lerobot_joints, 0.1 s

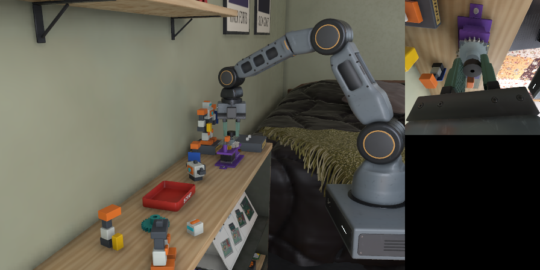R joints 28 21 94 -1 62 61, 494 -246 101, 1 0 -100, -100 -3 -1, 29. Torso joints 428. Camera 461 999 414, 10 -96 -25, -99 -10 -2
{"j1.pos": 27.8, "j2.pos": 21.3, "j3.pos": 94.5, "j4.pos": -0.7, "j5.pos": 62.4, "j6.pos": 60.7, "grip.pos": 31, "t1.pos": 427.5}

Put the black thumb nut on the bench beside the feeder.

{"j1.pos": 27.9, "j2.pos": 21.3, "j3.pos": 94.3, "j4.pos": -0.7, "j5.pos": 62.7, "j6.pos": 39.4, "grip.pos": 0, "t1.pos": 427.6}
